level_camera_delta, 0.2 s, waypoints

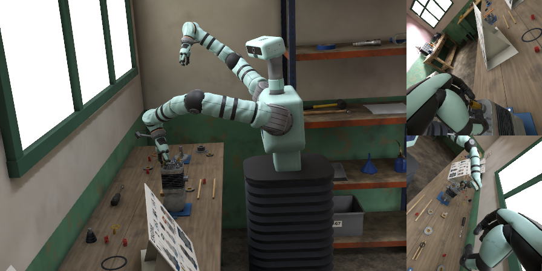R -117 336 2444, -9 100 3, -39 -1 -92, 12, tips 14 22 91, 14 57 92, 6 36 63. L -209 662 1858, 0 100 0, -51 0 86, 12, tips 14 -22 91, 14 -56 91, 5 -36 62. Base. Camera 886, -2 28 96, 100 7 0

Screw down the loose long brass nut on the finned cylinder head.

R500500500500500500501t500499500m500500499 L499501500500448500501t500500500i500501500m500500500 B500500500
